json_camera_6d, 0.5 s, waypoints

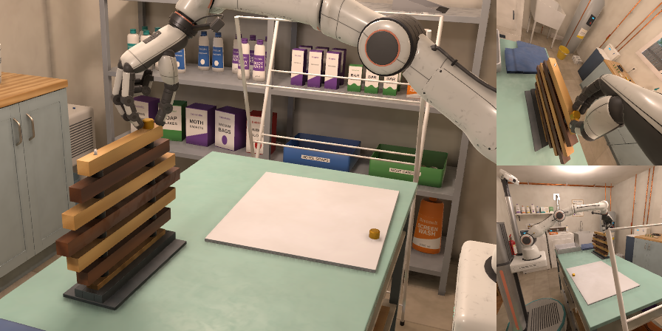R -210 -101 1284, -3 94 34, -93 9 -35, 26, tips 21 43 177, 34 91 178, 9 91 178, -14 57 94, -30 55 84. Base. Camera 664, 2 -94 -34
{"arm": {"position": [-0.210, -0.101, 1.284], "rotation": [0.359, 0.333, -0.872, -0.933, 0.094, -0.349], "gripper": 0.026, "thumb": [0.021, 0.043, 0.177], "index": [0.034, 0.091, 0.178], "middle": [0.009, 0.091, 0.178], "ring": [-0.014, 0.057, 0.094], "little": [-0.030, 0.055, 0.084]}, "base": [0.000, 0.000, 0.000]}

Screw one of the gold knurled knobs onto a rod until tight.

{"arm": {"position": [-0.210, -0.099, 1.283], "rotation": [0.357, 0.327, -0.875, -0.933, 0.093, -0.346], "gripper": 0.026, "thumb": [0.021, 0.043, 0.177], "index": [0.034, 0.091, 0.178], "middle": [0.009, 0.090, 0.178], "ring": [-0.014, 0.057, 0.094], "little": [-0.030, 0.055, 0.084]}, "base": [0.000, 0.000, 0.000]}
